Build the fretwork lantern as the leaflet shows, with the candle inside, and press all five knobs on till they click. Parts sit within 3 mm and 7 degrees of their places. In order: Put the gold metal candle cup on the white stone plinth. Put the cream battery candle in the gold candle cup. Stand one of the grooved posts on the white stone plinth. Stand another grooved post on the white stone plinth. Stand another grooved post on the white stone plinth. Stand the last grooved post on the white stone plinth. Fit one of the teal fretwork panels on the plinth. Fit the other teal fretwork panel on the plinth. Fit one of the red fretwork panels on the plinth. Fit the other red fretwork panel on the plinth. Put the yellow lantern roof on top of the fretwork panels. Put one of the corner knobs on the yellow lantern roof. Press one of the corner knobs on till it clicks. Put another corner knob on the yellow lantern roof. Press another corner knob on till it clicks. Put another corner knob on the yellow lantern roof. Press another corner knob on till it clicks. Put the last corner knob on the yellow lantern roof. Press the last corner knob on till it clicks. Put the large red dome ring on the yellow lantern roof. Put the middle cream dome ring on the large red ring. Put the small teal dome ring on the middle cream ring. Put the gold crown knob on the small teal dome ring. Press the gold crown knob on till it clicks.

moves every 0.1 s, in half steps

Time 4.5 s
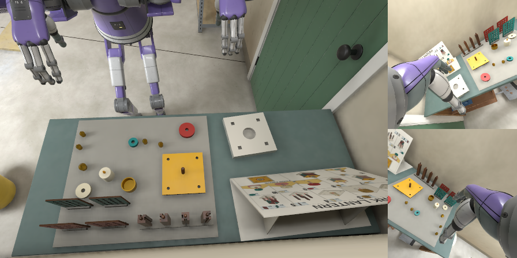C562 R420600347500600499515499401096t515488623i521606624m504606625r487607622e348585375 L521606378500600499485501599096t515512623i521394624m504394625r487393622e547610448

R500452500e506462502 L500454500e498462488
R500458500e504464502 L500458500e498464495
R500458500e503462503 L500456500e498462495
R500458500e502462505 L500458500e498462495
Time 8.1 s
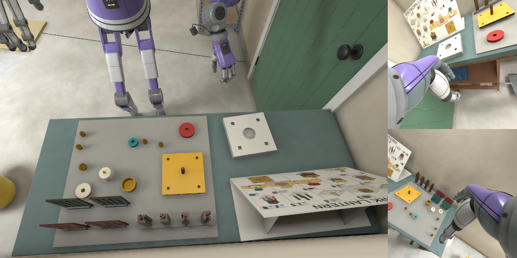C562 R421576346500600500515500401096t515488623i521606624m504606625r487607622e349562377 L527674401497600503447496584040t515481624i521426625m504426625r488425622e545583478

L482602538502486501500
L480602537500488500500
L482602538500488500500
L480604539502486501500
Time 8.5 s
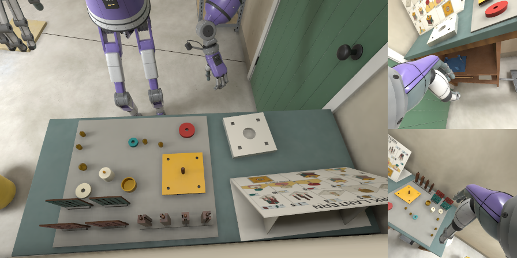C562 R421576346500600500515500401096t515488623i521606624m504606625r487607622e349562377 L523696409496600503439495579040t515481624i521426625m504426625r488425622e546593470

L478604538502486501500
L476602538500486500500
L475606540500486500500
L474602537502486501500e478582463
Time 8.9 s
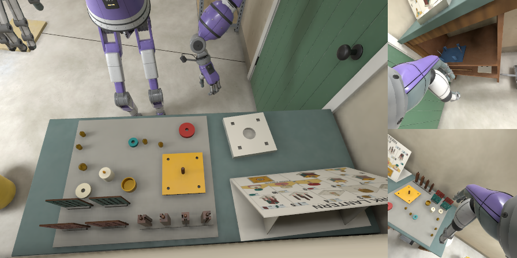C562 R421576346500600500515500401096t515488623i521606624m504606625r487607622e349562377 L518717417495600503431494573040t515481624i521426625m504426625r488425622e545609463

L471604538502486501500
L472604536503486499500
L471604540503486499500
L470602535502486501500
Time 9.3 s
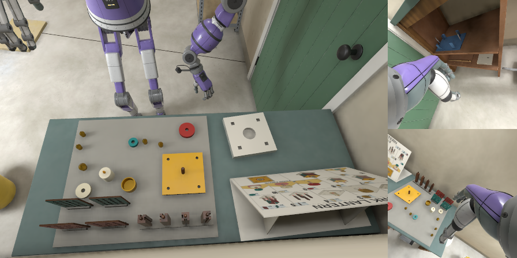C562 R421576346500600500515500401096t515488623i521606624m504606625r487607622e349562377 L512739425494600504424493565040t515481624i521426625m504426625r488425622e538627457

L468604536502488501500e445584486
L468600535500488500500e440580488
L468600535500486500500e433578494
L468598535502486501500e425576499
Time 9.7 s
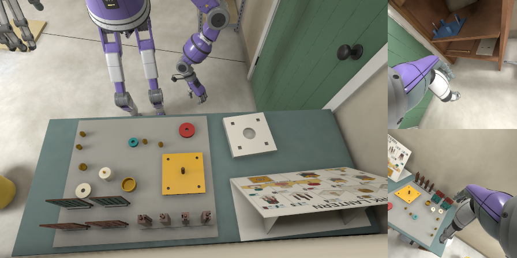C562 R421576346500600500515500401096t515488623i521606624m504606625r487607622e349562377 L505761432493600504419492557040t515481624i521426625m504426625r488425622e525645455

L468590530502488501500e422568505
L475574524501490498500e429556516
L478560521501492498500e439546518
L488536513501494498500e461526510
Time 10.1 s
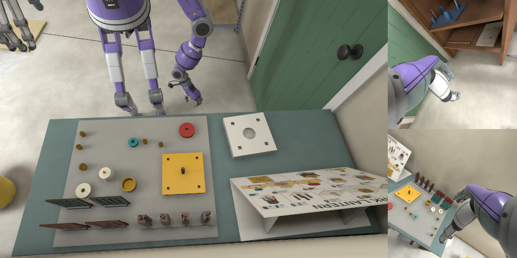C562 R421576346500600500515500401096t515488623i521606624m504606625r487607622e349562377 L500776437493600505415491552040t515481624i521426625m504426625r488425622e510657458

Le483510504
L500502500
R500500500
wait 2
R506504502503498497500
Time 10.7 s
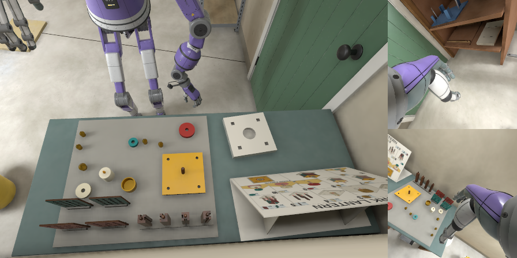C562 R421576347500600500515500401096t515488623i521606624m504606625r487607622e349562377 L500776438493600505415492551040t515481624i521426625m504426625r488425622e508658458

R513510505508498490500
R522516509513498484500
R529520514519496475500
R537522520526496469500
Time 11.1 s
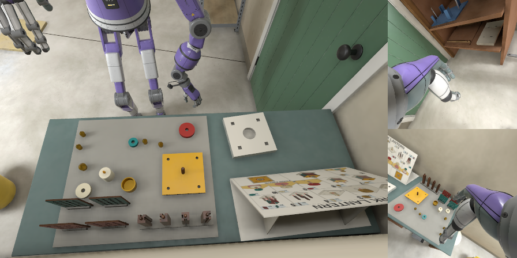C562 R425579349511599509517507402096t515488623i521606624m504606625r487607622e349565376 L500776438493600505415492551040t515481624i521426625m504426625r488425622e508658458

R543524526532496464500e490536492
R550520531539496458500e488540493
R552512537547500450500
R551502540555502445500
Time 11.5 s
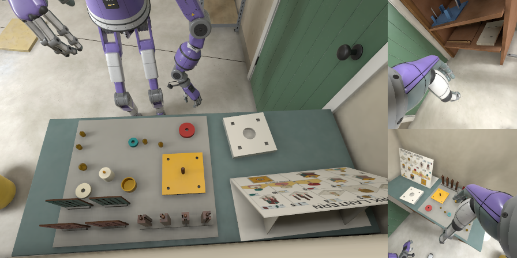C562 R436583356539585535524527407096t515488623i521606624m504606625r487607622e347574374 L500776437493600505415492551040t515481624i521426625m504426625r488425622e508658458

R550490542564504440500e485568494
R545474538574508435500e481572499
R534454529583512435500e481576503
R517438511592516434500e480580507
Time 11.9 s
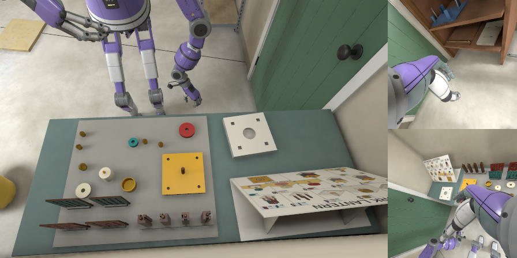C562 R447576365569535563539556427096t515488623i521606624m504606625r487607622e344588373 L500776437493600504415492551040t515481624i521426625m504426625r488425622e508658458

R498428488602518431500e477586514 L499502502
R477424462611518429500e475592520
R452422433620520428500
R426440401628520431500
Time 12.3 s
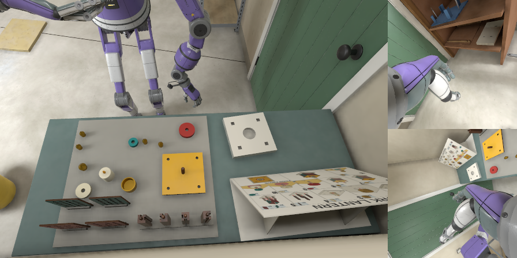C562 R443557358574452547564571471096t515488623i521606624m504606625r487607622e340606377 L500777438493600505415492551040t515481624i521426625m504426625r488425622e508658458

R399456372634520427500
R384478361629518428500
R383490374617516431500
R393492402602514436500
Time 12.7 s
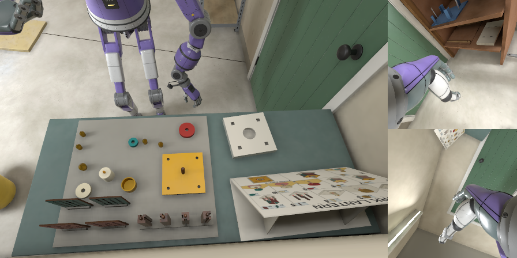C562 R420549329538412471592536513096t515488623i521606624m504606625r487607622e334621385 L500777438493600505415492551040t515481624i521426625m504426625r488425622e508658458

R405494426589514441500
R411502442583512441500
R417516455576510442500
R418530462576510442500
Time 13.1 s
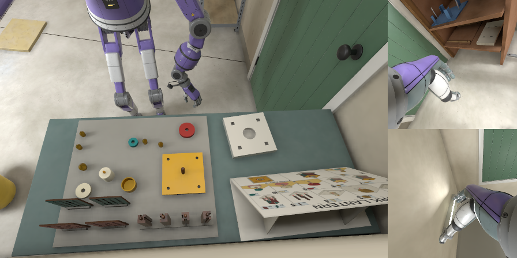C562 R400551314500437422598485512096t515488623i521606624m504606625r487607622e329623391 L500777438493600504415492551040t515481624i521426625m504426625r488425622e508658458

R424544473572510445500e478502521
R431556485570512445500e478502521
R433566494568514444500e481502520
R435578501566516445500e481504520 L500500500
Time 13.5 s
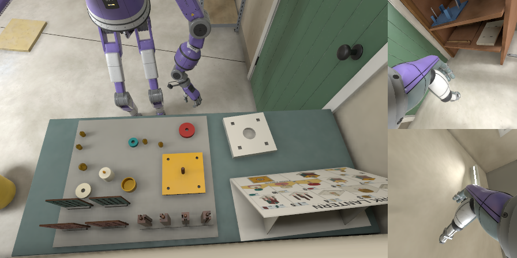C562 R384564309478488403584447487096t515488623i521606624m504606625r487607622e324624395 L500777438493600504415492551040t515481624i521426625m504426625r488425622e508658458

R430588506565518447500e480504522
R418602510570524446500
R404614512573530448500
R394626521578532448500e479510535
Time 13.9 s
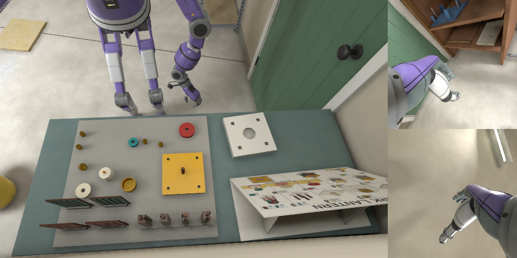C562 R367587312469545416555436446096t515488623i521606624m504606625r487607622e320625401 L500777438493600505415492551040t515481624i521426625m504426625r488425622e508658458

R394630537579534450500e480512537
R406622550575530455500e480510539
R424604559567524463500e478506537
R439586564558516470500
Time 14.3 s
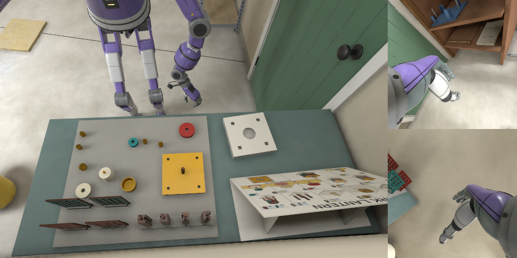C562 R347613323478588457522462410096t515488623i521606624m504606625r487607622e315627409 L500777438493600505415492551040t515481624i521426625m504426625r488425622e508658458

R451570562549510475500
R460554555540504482500e477494536
R468542547532502485500e477490534
R475530540525500486500e482490529
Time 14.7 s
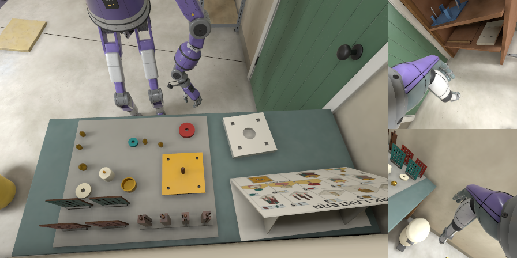C562 R339626336491599486514487402096t515488623i521606624m504606625r487607622e310627417 L500777438493600505415492551040t515481624i521426625m504426625r488425622e508658458

R482520534520498489500e486490524
R487516527516498492500e487492521
R489510521511498494500e489492515
R492508514509498495500e492494510
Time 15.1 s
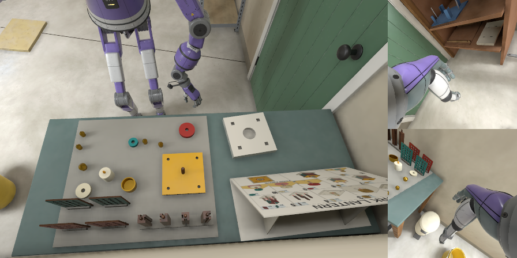C562 R336630342499600498515498401096t515488623i521606624m504606625r487607622e308625422 L500777438493600505415492551040t515481624i521426625m504426625r488425622e508658458

R496504509
R498500504503500499500
hold
hold
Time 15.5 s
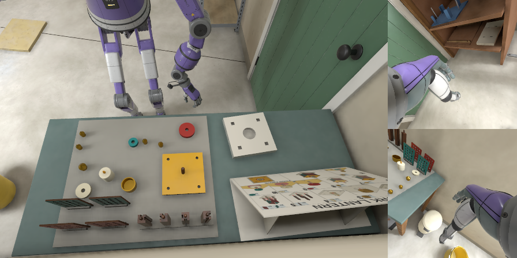C562 R336630344500600500516500401096t515488623i521606624m504606625r487607622e307625423 L500776438493600505415492551040t515481624i521426625m504426625r488425622e508658458

hold
hold
B503504503
B507509506
B512514510
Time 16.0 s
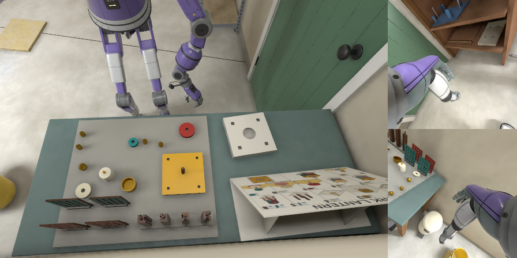C562 R340630341500600500517500401096t515488623i521606624m504606625r487607622e309625421 L503776437493600504414492550040t515481624i521426625m504426625r488425622e510658458

B516518513
B520523516
B523527519
R503500499 B526531522
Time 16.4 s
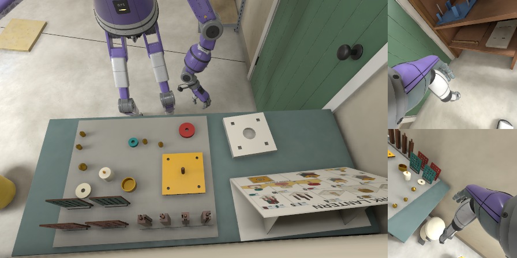C562 R357630331500600500522500402096t515488623i521606624m504606625r487607622e322625410 L515776434493600504412492546040t515481624i521426625m504426625r488425622e520658456

B528534524
B531537525
B532538526
B533539527
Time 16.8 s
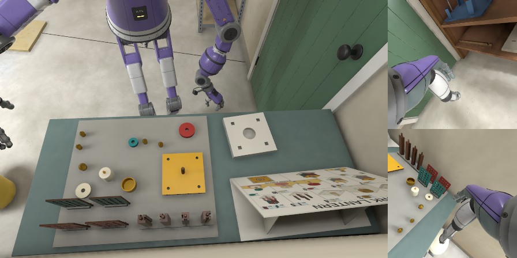C562 R385630316500600500529500404096t515488623i521606624m504606625r487607622e343625393 L535777431493600504408492539040t515481624i521426625m504426625r488425622e538658453

B533540528
B533540528
B532539528
B530537526
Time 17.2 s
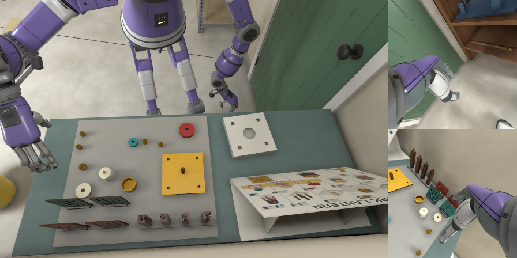C562 R416630303500600500536500407096t515488623i521606624m504606625r487607622e368625376 L556777430492600503406492532040t515481624i521426625m504426625r488425622e557658452

B528534524
B526531522
B524528520
B520523516
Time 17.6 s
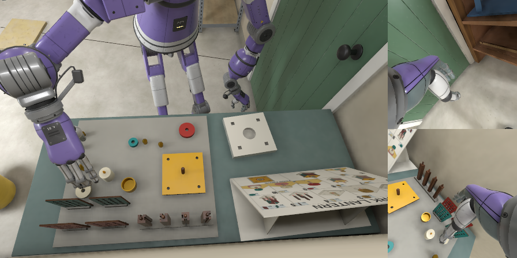C562 R440630295500600500542500409096t515488623i521606624m504606625r487607622e388625364 L572777430492600503404492526040t515481624i521426625m504426625r488425622e572658452

B516519513
B512514510
B508509507
hold
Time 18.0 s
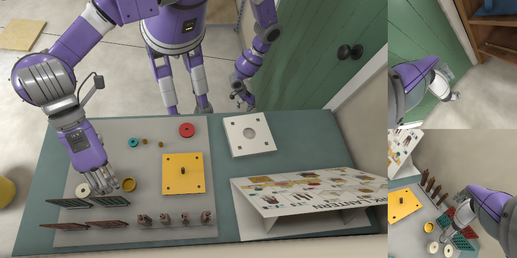C562 R451630292500600500544500410096t515488623i521606624m504606625r487607622e399625359 L579777431492600502403492524040t515481624i521426625m504426625r488425622e580658453

hold
hold
hold
hold
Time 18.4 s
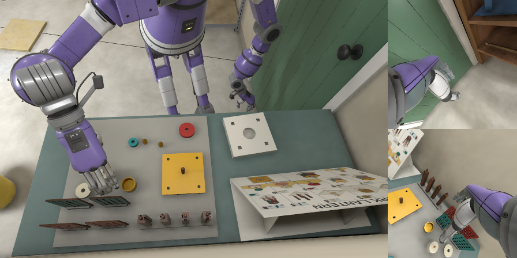C562 R450630292500600500544500410096t515488623i521606624m504606625r487607622e399625359 L578776431492600502403492524040t515481624i521426625m504426625r488425622e580658453

E499501
E485505
E457515
E423528
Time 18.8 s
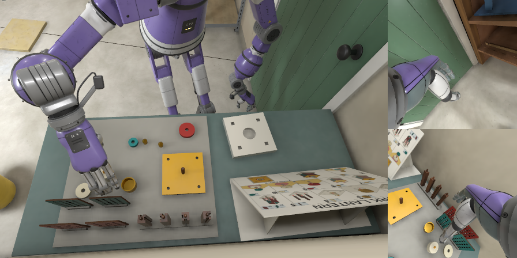C562 R450630292500600500544500410096t515488623i521606624m504606625r487607622e399625359 L579776431492600502403492524040t515481624i521426625m504426625r488425622e580658453

E392539
E371546
E366548
E377544
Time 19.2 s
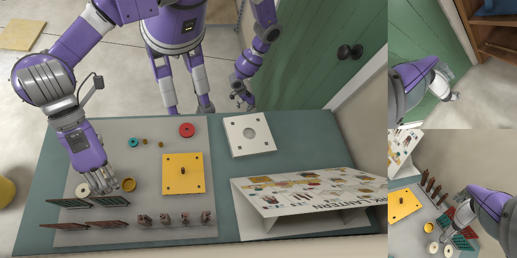C562 R450630292500600500544500410096t515488623i521606624m504606625r487607622e399625359 L579777431492600502403492524040t515481624i521426625m504426625r488425622e580658453

E404535
E440521
hold
hold
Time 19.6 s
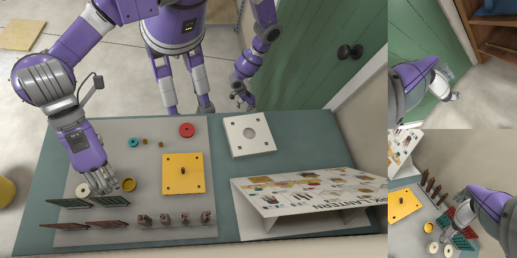C562 R450630292500600500544500410096t515488623i521606624m504606625r487607622e399625359 L579776431492600502403492524040t515481624i521426625m504426625r488425622e580658453

hold
hold
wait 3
Ri499500500m500493500r500498500
Ri497500500m500467494r500480501
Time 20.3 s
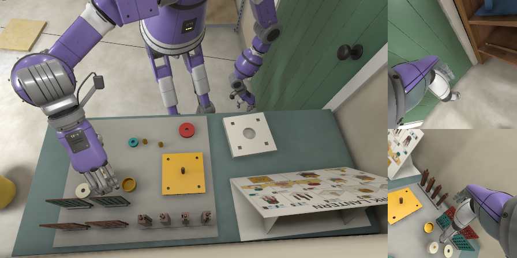C562 R450630292500600500544500410096t515488623i520606624m504601625r488605622e399625359 L579777431492600502403492524040t515481624i521426625m504426625r488425622e580658453

Ri495500500m501445473r501448487
Rm502451457r502439457
Ri497500500m502474462r502461448
Rr502488463
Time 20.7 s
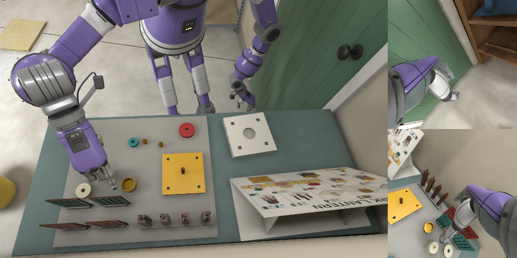C562 R450630292500600500544500410072t515488623i515605624m506544581r490540575e399625359 L579776431492600502403492524040t515481624i521426625m504426625r488425622e580658453

Rm500498493r501498488
Rm500500495r500500495
R500502500t500502501i500493502m500500496
R500518500500494500500t500508501i500488501
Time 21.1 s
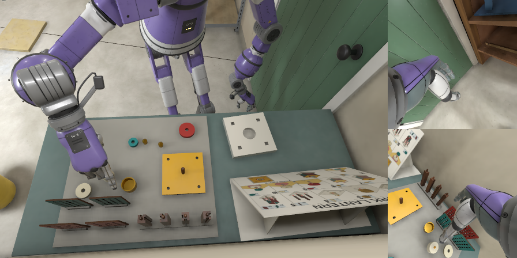C562 R450631292500600500545500411069t515489623i515601625m506544575r490540567e399625359 L579776431492600502403492524040t515481624i521426625m504426625r488425622e580658453

R498534500500488500500t500512501i500485501
R498546502500478500500t500513501i500489500
R498548502500470500500i500495500
R498552502500466500500i500495500
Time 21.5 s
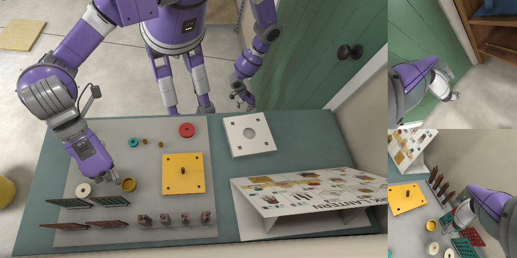C562 R450640292500600500560500420047t515504625i515587625m506544575r490540566e399630363 L579777431492600502403492524040t515481624i521426625m504426625r488425622e580658453

R498552500500464500500t500503498i500495500
R498552500500464500500t500504500i500499500
R498554502500462500500t500509500i501489499m500500499r500500499
R498554502500464500500t500501500i500499500
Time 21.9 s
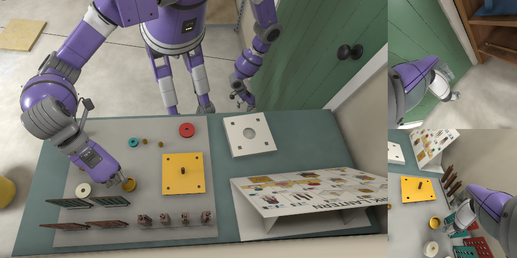C562 R449651293500600500579500438037t515510625i516579625m506544574r490540566e400633366 L579776431492600502403492524040t515481624i521426625m504426625r488425622e580658453

R498554502500464500500t500502500
R498552500500464500500
R498550500500464500500t500502500m500500501r500500501
R500546500500466500500
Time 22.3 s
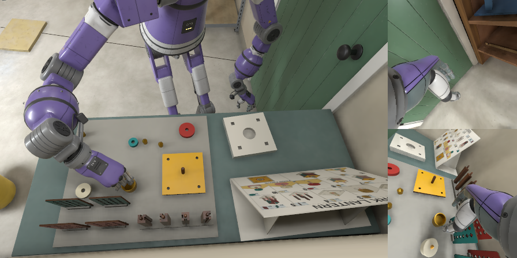C562 R449662293500600500592500461038t515510625i515583625m506544574r490540566e401634365 L579776431492600502403492524040t515481624i521426625m504426625r488425622e580658453

R500544502500470500500
R500542500500480500500
R498538500
R498524500
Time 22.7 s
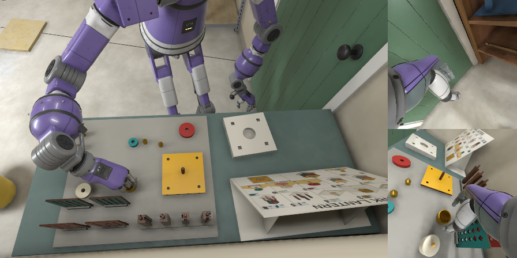C562 R449670293500600500596500472038t515511625i515583625m506544575r490540566e403636365 L579777431492600502403492524040t515481624i521426625m504426625r488425622e580658453

hold
hold
R508514498
R514530497
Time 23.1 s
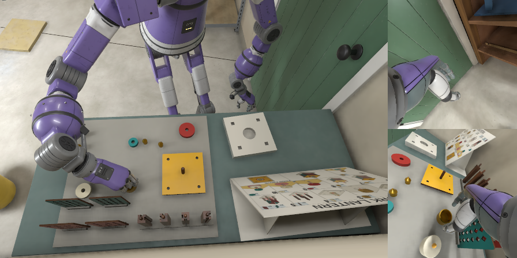C562 R450673293500600500596500472038t515511625i515583625m506544575r490540566e404637365 L579776431492600502403492524040t515481624i521426625m504426625r488425622e580658453

R512538498498500500500
R506538497
R502534500
R500526500
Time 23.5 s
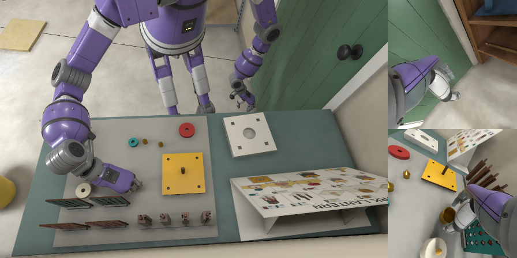C562 R451680292500600499596500472038t515511625i515583625m506544575r490540566e406640366 L579777431492600502403492524040t515481624i521426625m504426625r488425622e580658453

R500512500
R500504500
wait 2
Rt500504500i500495500
hold
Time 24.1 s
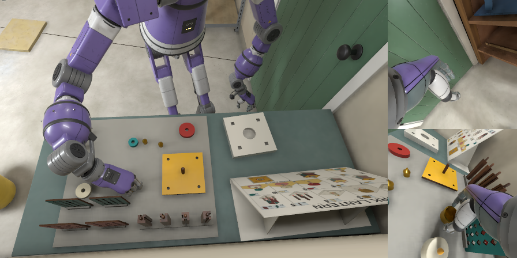C562 R451681293500600499596500472034t515513625i515580626m506544575r490540566e406640366 L579776431492600502403492524040t515481624i521426625m504426625r488425622e580658453

Rt500504500i500495500
Rt500504500i500495500
Ri500495500
Rt500504500i500495500
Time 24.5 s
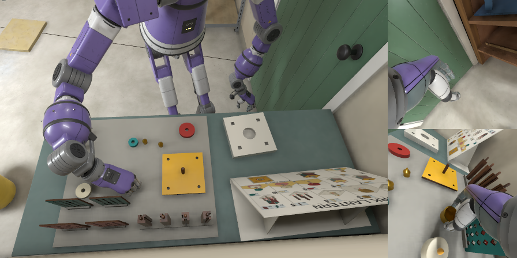C562 R451681293500600499596500472027t515517625i515574626m506544575r490540566e406640366 L579777431492600502403492524040t515481624i521426625m504426625r488425622e580658453

Rt500505500i500499500
Rt500505499i500495499m500500499r500500499
Rt500511498i501488498m500500497r500500497
Rt501515497i502483496
R500496500m500500497r500500497
R500492500t501517497i502483496m500500497r500500497
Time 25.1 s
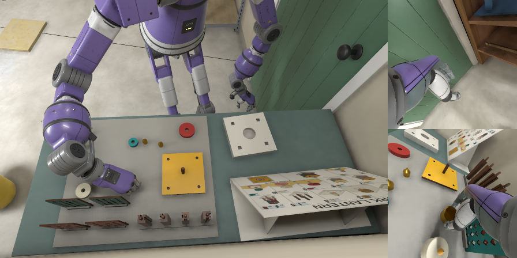C562 R451681293500600499596500472025t515518624i516573625m506544571r490540563e406640366 L579777431492600502403492524040t515481624i521426625m504426625r488425622e580658453

R500480500m500500497
R500468500m500500497r500500497
R500468500
Rm500500497r500501497
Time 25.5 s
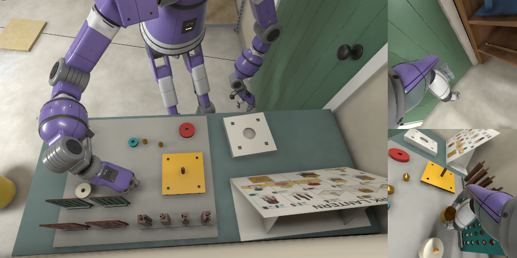C562 R451676292500600499596500472025t515518625i516573625m506544568r490540560e405638365 L579776431492600502403492524040t515481624i521426625m504426625r488425622e580658453

hold
R500500500m500500497r500501498
hold
R512496508m500501498r500501498
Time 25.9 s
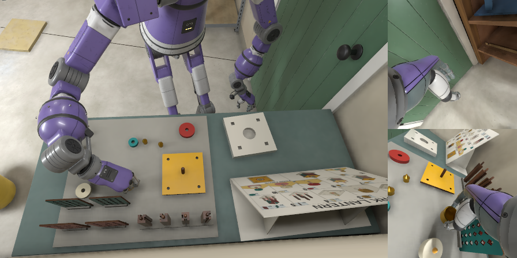C562 R451675293500600499596500472025t515518625i516573625m506544564r490542557e405638365 L579777431492600502403492524040t515481624i521426625m504426625r488425622e580658453

R531490525
R555488542e505518515
R576488555e512524518
R589490560
